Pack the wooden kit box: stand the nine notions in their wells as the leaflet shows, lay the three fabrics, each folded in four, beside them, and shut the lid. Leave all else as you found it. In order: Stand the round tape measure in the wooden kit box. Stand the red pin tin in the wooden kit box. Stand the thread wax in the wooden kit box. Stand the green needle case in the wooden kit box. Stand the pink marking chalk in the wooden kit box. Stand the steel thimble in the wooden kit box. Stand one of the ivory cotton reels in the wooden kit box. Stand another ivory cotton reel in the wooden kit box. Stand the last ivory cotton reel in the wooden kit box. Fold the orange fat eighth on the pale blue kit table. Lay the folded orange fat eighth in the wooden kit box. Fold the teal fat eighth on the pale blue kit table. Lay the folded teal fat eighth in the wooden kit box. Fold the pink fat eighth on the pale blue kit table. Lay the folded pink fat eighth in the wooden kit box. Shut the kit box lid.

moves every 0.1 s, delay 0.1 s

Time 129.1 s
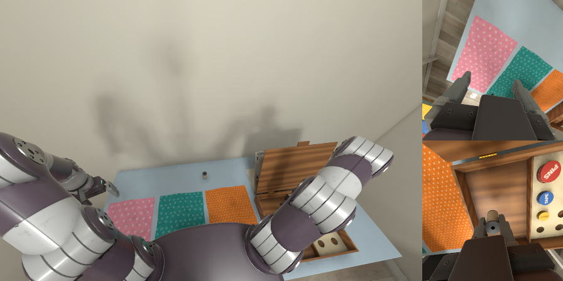C546 R603697307499600505599501514029e596570301 L388651306500600500589500546094e422542276

R556500491e494515464
R557500491e474525458 Le500500499
R557498491e508514473
R560500481
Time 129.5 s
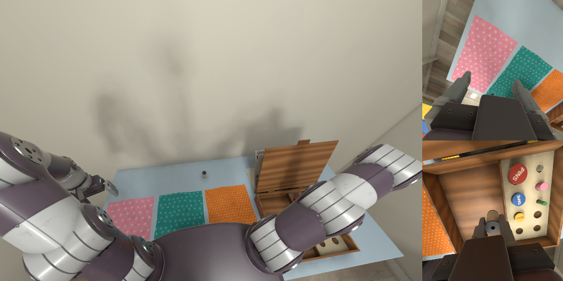C546 R619694310504599513599494514029e600571294 L387650306500600500589500546094e421541276

R573510470e493552466 Le502504499
R580512468e486563466
R572504476e487556476
R568504485e497557486
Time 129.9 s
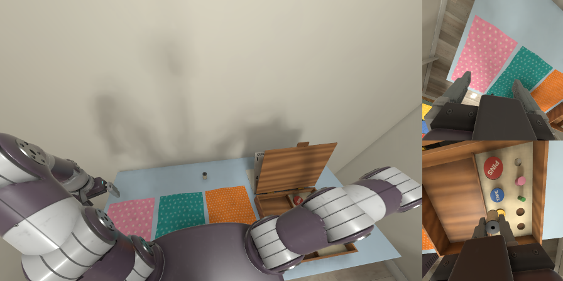C546 R637699303500599510599498514029e604581287 L387652306500600500589500546094e420543277

R579509485e509570485
R588521484e515584484
R596534482e520597484
R598545481495500501500e521607484
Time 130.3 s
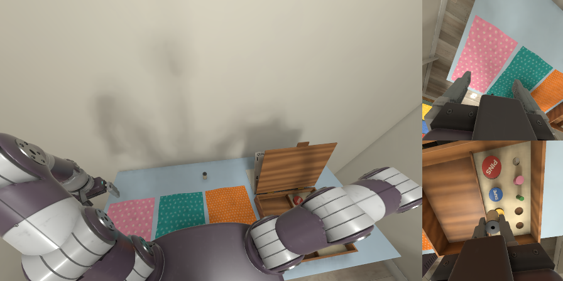C546 R638698303501600510599498514029e606581286 L388652306500600500589500546094e422543276

R598555481e523616484
R597562481e523622484
R596567481e524627484
R596568481e524628484
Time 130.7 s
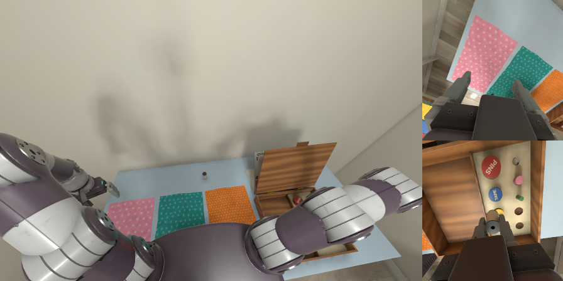C546 R637698303501600510599498514029e605581286 L387652306500600500589500546094e421543276

Re524628484
Re524628484
Re524628484
Re524628484
Re524628484
Re524628484
R499499500500500500500
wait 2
R500499499
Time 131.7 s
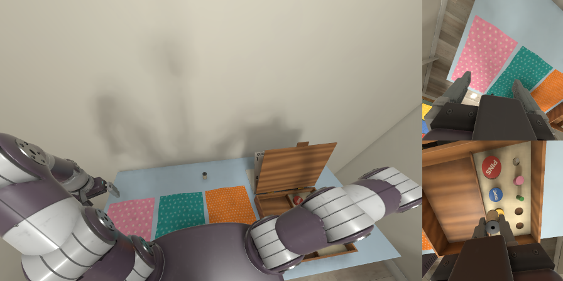C546 R638698303501600510599498514029e605581287 L387652306500600500589500546094e421543276

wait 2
Re504498501 Le500501500
hold
Re508496503 Le500501500
hold
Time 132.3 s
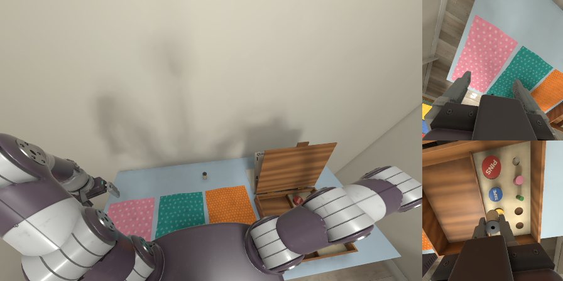C546 R638698303501600510599498514029e607580287 L387652306500600500589500546094e422543276

Re507497502 Le500501500
hold
hold
hold
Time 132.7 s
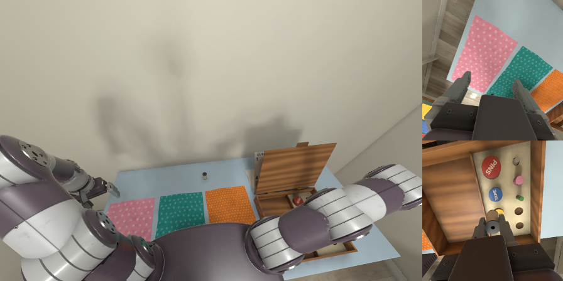C546 R637699303501600510599498514029e609580288 L387653306500600500589500546094e421544276

hold
hold
R502497511506499499500
R506496522511498497500
R510494527513498495500
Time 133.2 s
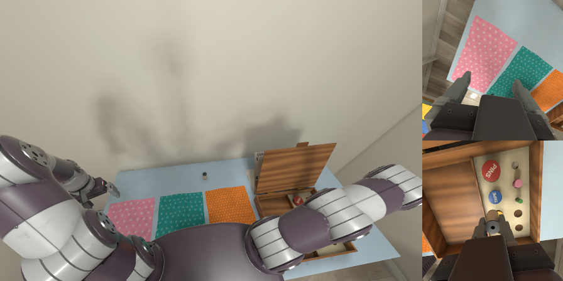C546 R639698309503598519599494515029e608580288 L387653306500600500589500546094e421544276

R514493525513499493500
R517491521512499491500
R519491518511499490500
R521490515509500489500
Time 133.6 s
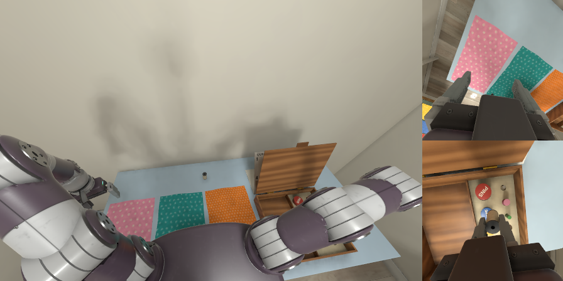C546 R645696316512594532597482515029e606581287 L387653306500600500589500546094e422544276

R523490512507501488500
R524491508505502488500
R524491504504502488500
R524491500502502488500
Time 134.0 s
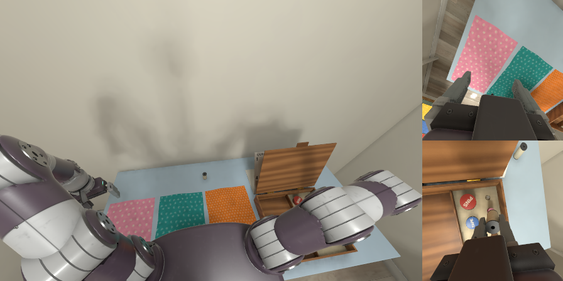C546 R655692320528588539593465511029e603584285 L387653306500600500589500546094e422544276

R524491497500503488500
R523492494498504489500
R521493491497504489500
R519494489496504490500
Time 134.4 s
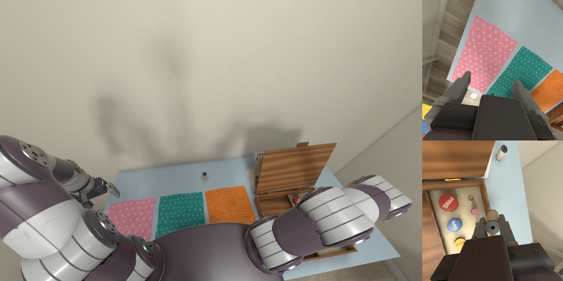C546 R665689318545582535586450508029e599587284 L387653306500600500589500546094e422544276

R517495486495505491500
R514497484493505493500
R512498483493505494500
R510498483492505496500
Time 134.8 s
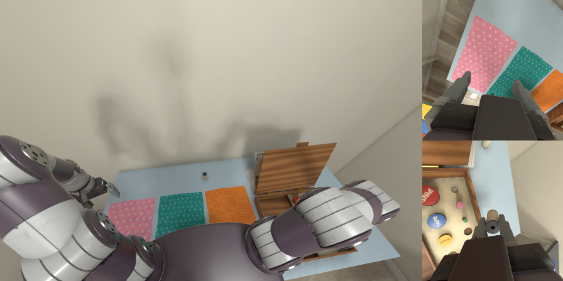C546 R671688312553581526582443507029e595591283 L387653306500600500589500546094e422544276

R507500483492504498500
R502506486493503503500
R498511490495501508500
R496512493495500511500
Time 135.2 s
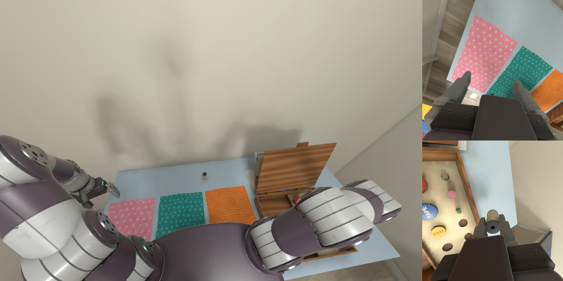C546 R672691307550585515585449509029e601589284 L388653306500600500589500546094e422544276

R495512493495500512500
R494511492496501512500
R493509492496501512500e510504500
R492508492496500513500e499512496 Le499499501
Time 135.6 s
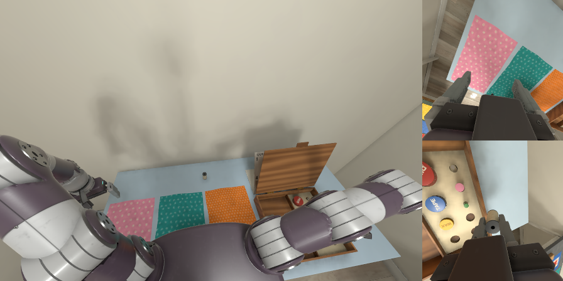C546 R668695303538592510591461511029e613582287 L387651306500600500589500546094e422542275

R492506492496500515500e506508498
R495500494496499518500e507508497 Le496494504
R492505494497499522500
R486507498500498523500
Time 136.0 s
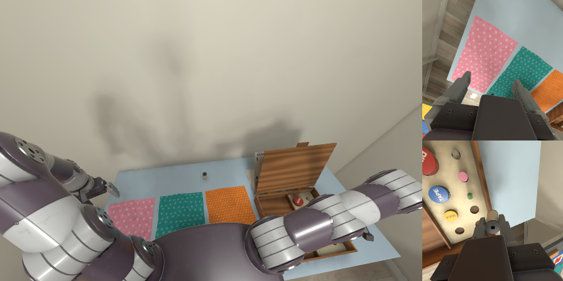C546 R666698300519598503597481512029e615586286 L388652306500600500589500546094e421542276

R488501500501498518500e504510497
R490500493498500513500
R490499492497500511500e503509498
R492499495
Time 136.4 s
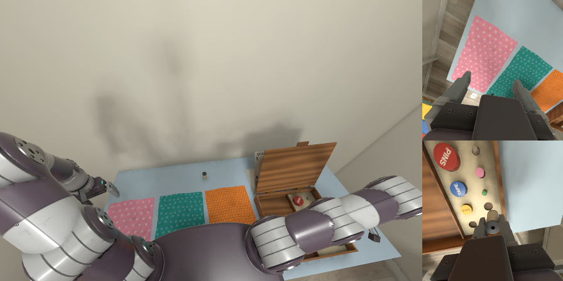C546 R662699298502600501599498514029e616590285 L387652306500600500589500546094e421542276

R497499498499500502500
R500498499
Re495506499
R499499499500500500500e500500500
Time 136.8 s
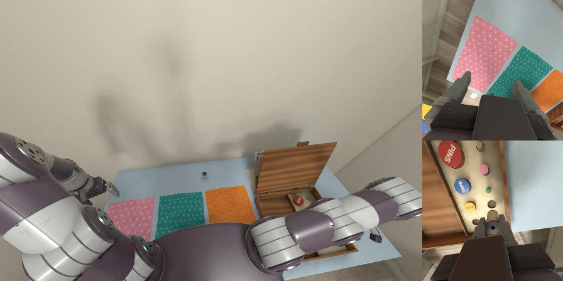C546 R661699297500600500599500514029e616590285 L387652306500600500589500546094e421542276

R499499500e500501501
hold
hold
R498505501503500500500
R497512502505500501500
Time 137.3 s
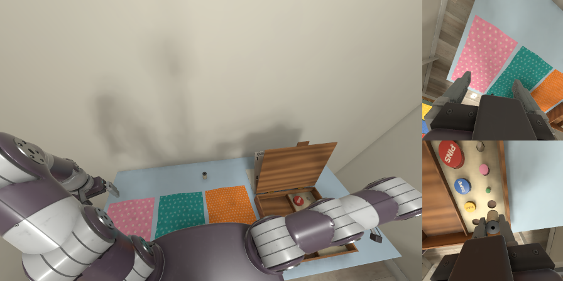C546 R661699298500600501599500514029e617591285 L387652306500600500589500546094e421542276

R497519501
R498522500
R499524500
R499522500
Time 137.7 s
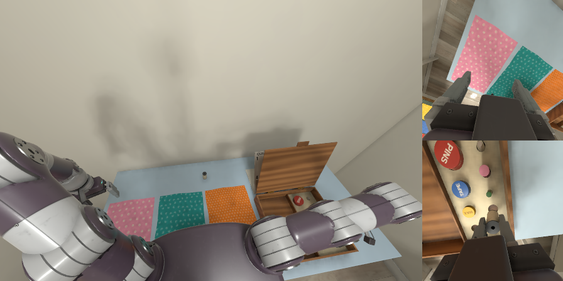C546 R661710298498600504599501514029e618598285 L387652306500600500589500546094e421542276

R499517499
R499511499
R499506499
hold
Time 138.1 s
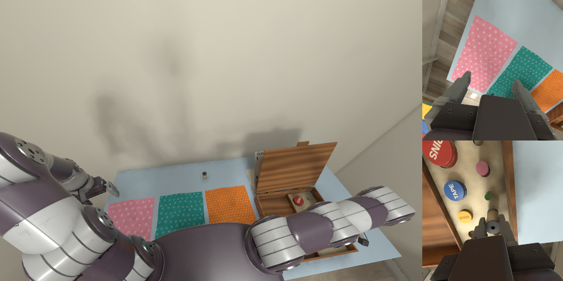C546 R661714298499600504599501514029e619603285 L387652306500600500589500546094e421542276

hold
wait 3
R498498499
R497498499
hold
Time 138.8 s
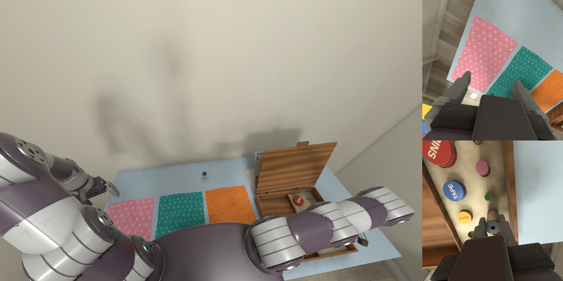C546 R660714298499600504599500514029e619603285 L387652306500600500589500546094e421542276

hold
hold
R501501500
R501503500
R501505500
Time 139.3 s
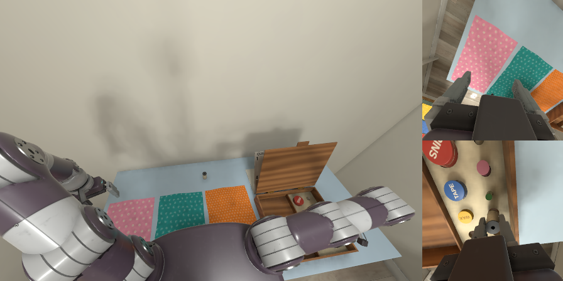C546 R661715298499600504599501514029e619604285 L387652306500600500589500546094e421542276

R500505500
R499507499
R499507499
R499507500
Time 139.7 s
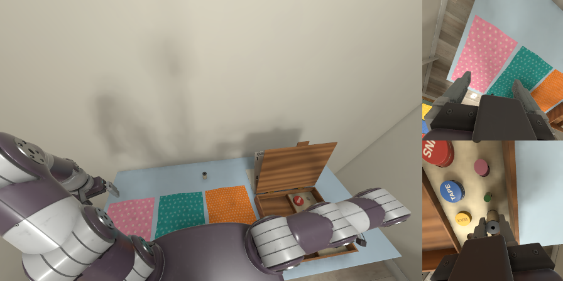C546 R661718298499600504599501514029e620607285 L387652306500600500589500546094e421542276

R499506500
hold
R500500499501500499500
hold
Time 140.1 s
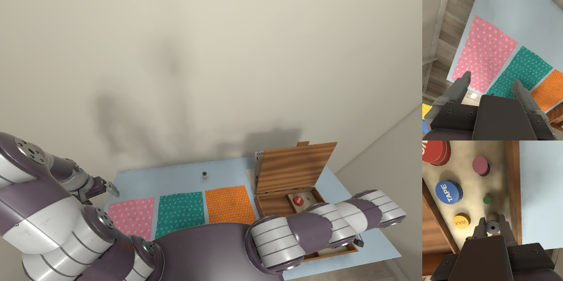C546 R661720298499600504599500514029e620609285 L387652306500600500589500546094e421542276

hold
R499499500500500500512
hold
hold
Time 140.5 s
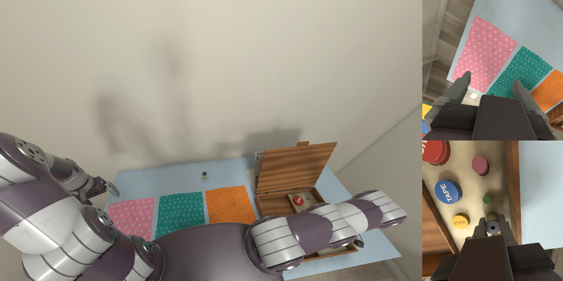C546 R661720298499600505599500514041e620609285 L387652306500600500589500546094e421542276

hold
R499497499
R499488499
R499478500
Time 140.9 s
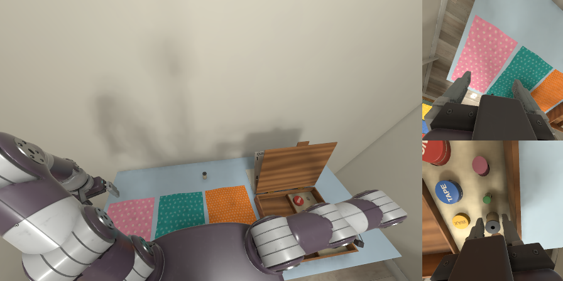C546 R661719298500600505599500514041e619607285 L387652306500600500589500546094e421542276

R498466500
R495458501
R484459503
R470467506499500501500
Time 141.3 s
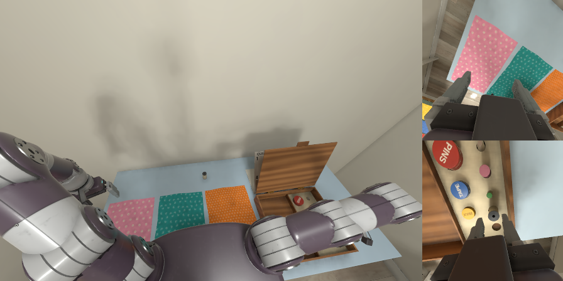C546 R657702299500600505599499514041e617592285 L387652306500600500589500546094e421542276

R457479509498500501500
R449489511
R446496512
R445498512498499501500
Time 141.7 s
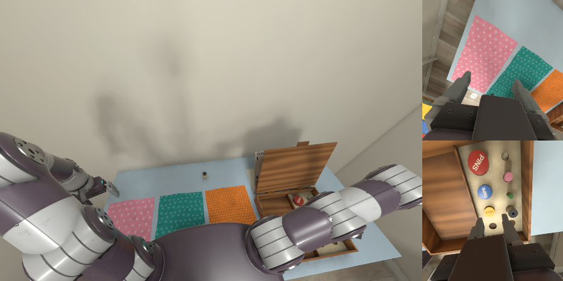C546 R640698303500600503599499514041e611579290 L387652306500600500589500546094e421542276

R444498511
R444498511498500501500
R445498511
R445498511499500500500
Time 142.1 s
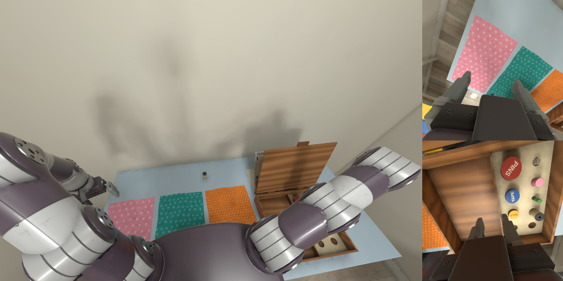C546 R614698309500600501599500514041e603573299 L387652306500600500589500546094e422542276

R446498510499500500500
R446499510
R446499510
R446499510
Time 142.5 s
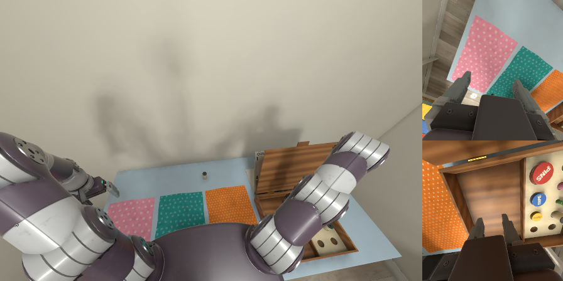C546 R592698313501600500599499514041e592571311 L388652306500600500589500546094e422542276

R446500509
R446500508
R446500509
R446500510
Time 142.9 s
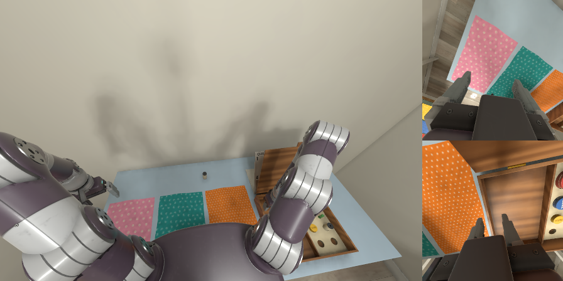C546 R572698317501600500599499514041e576572324 L388652306500600500589500546094e422542276

R447501512e442502521 Le500499500
R448502514
R450502518500499501500
R451502522
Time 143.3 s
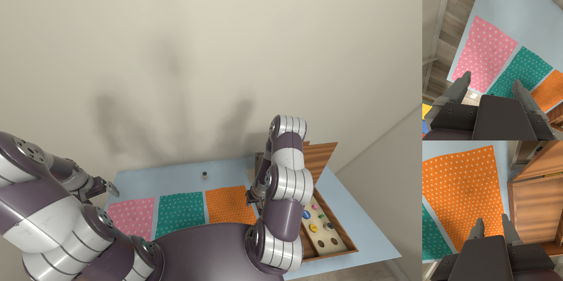C546 R548699324501600499599499514041e552573331 L388652306500600500589500546094e422542276

R455503524
R458503526500499501503
R461503529501498501500
R463504532501498501500
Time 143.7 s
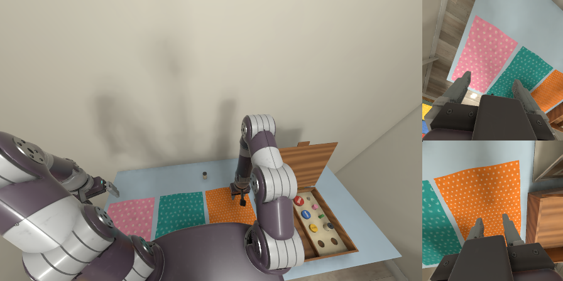C546 R532700334501600500599499515044e532573332 L388652306500600500589500546094e422542276

R465504534500498501500
R466504536500498501503
R465504537501498500500
R465504536
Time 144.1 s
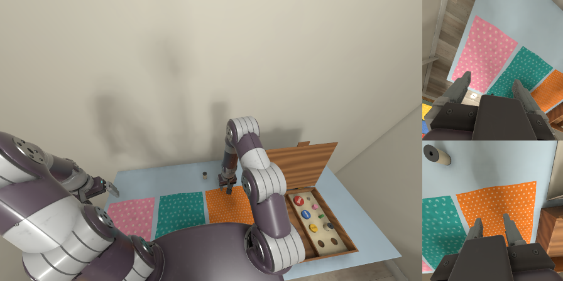C546 R515702350501600500598499518047e522577333 L388652306500600500589500546094e422542276

R465504537501498501500
R465504536500498501503
R466504535500498501500
R466504535
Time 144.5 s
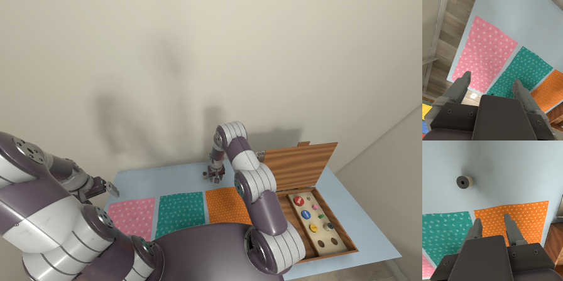C546 R501703365500600499598500521050e515585334 L388652306500600500589500546094e422542276

R468504533501499501500
R472503530501499501500
R477502524501498501500
R484501517
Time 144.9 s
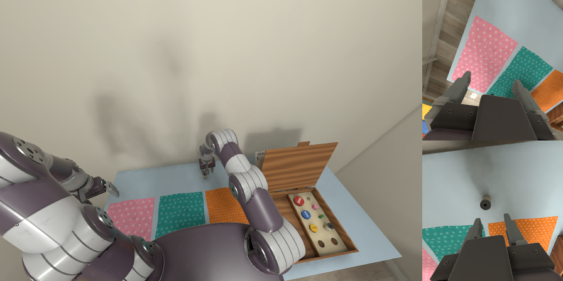C546 R491704376500600499598500522050e510594336 L388652305500600500589500546094e422542275

R491501509
hold
R501499500
hold
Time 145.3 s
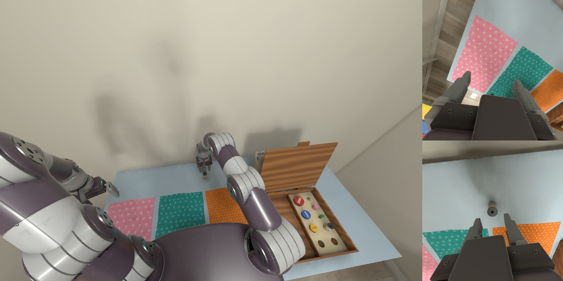C546 R488705378500600500597500523050e509597336 L388652305500600500589500546094e422542275

hold
hold
R502500499
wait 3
R501507499
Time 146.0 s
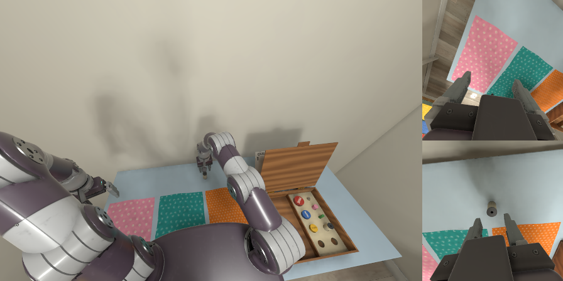C546 R488705378500600500597500523050e509597336 L388652305500600500589500546094e422542275

R501515500
R500524499
R500528500501500499496
R500527499
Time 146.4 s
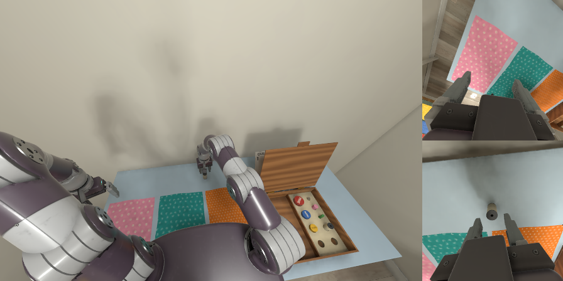C546 R488714378500600500597500523047e508605337 L388652305500600500589500546094e422542275

R501522499501500500497
R501515499
R501511499
hold
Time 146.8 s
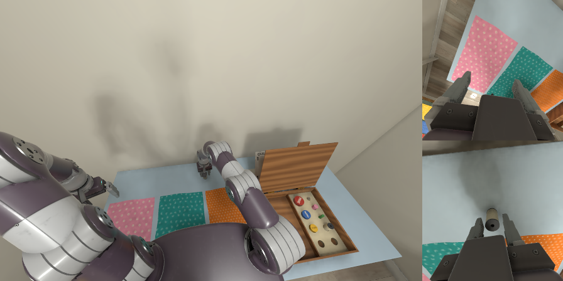C546 R488721378501600500597499523044e508612337 L388652305500600500589500546094e422542275

R501501500
hold
R501499499500500500495
hold
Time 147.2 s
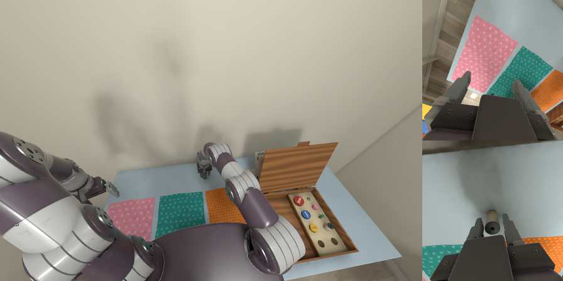C546 R488722379501600500597499523039e508613337 L388652305500600500589500546094e422542275

R501499499500500500495
hold
R501499499500500501495
hold
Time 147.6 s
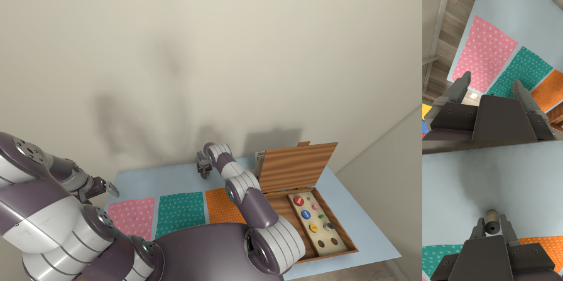C546 R488722378500600500597500523030e508613337 L388652305500600500589500546094e422542275

R501499499500500500495
hold
hold
hold
R501487499500500500495
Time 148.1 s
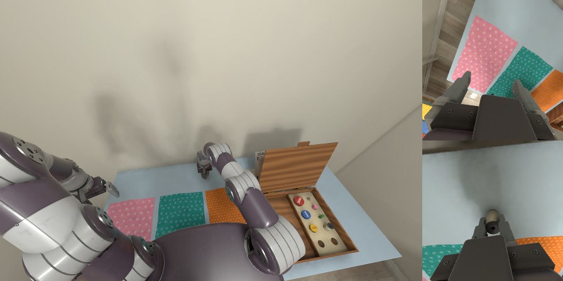C546 R488722378500600500597500523028e508613337 L388652305500600500589500546094e422542275

R501474499
R503460497
R508455492
R519460481500501500500
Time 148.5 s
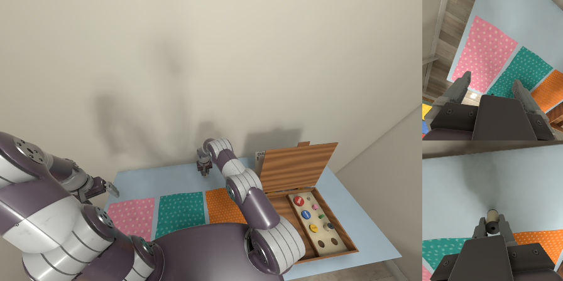C546 R489711378500600501597500523028e509598336 L388652305500600500589500546094e422542275

R530471470499502500500
R538483462499502500500
R540491460
R540494459499502500500
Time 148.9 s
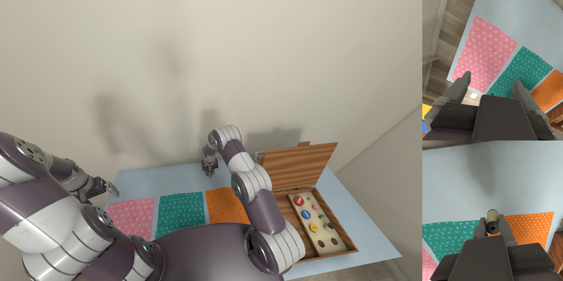C546 R501701366500600501598500521028e516582333 L388652305500600500589500546094e422542276

R540494459
R540494459499502499500
R540495459
R540495459500502500500
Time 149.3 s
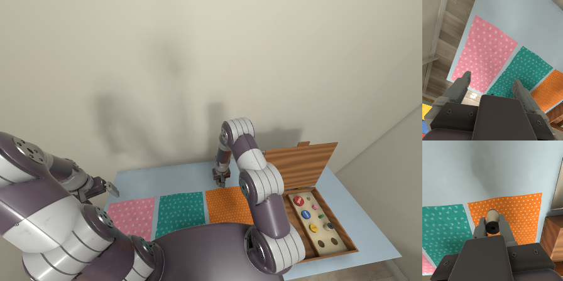C546 R517699349500600500598500518028e524574331 L388652306500600500589500546094e422542276

R541494459
R542495461499502500500
R543495463499502500500
R543496466
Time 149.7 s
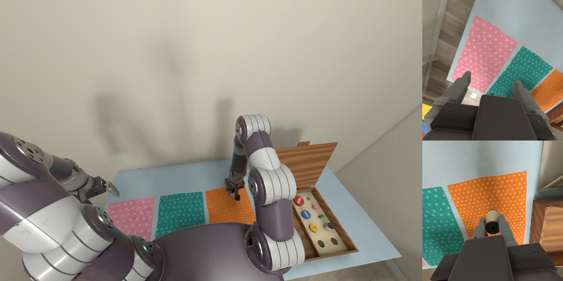C546 R536697332499600500599501516028e537571330 L388652306500600500589500546094e422542276

R545497466500502499500
R546497468
R547497470
R547498472
